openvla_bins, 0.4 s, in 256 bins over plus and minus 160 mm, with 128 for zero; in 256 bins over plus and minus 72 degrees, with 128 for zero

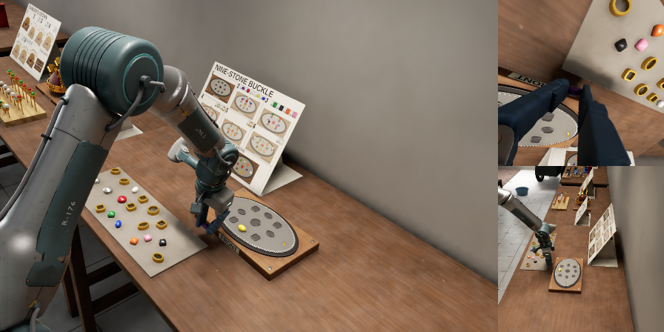R -117 143 1124, -19 70 69, -78 -54 33, 22. Base. Camera 785, 7 -84 -54

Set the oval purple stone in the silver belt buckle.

118 131 118 152 105 99 44 128 128 128
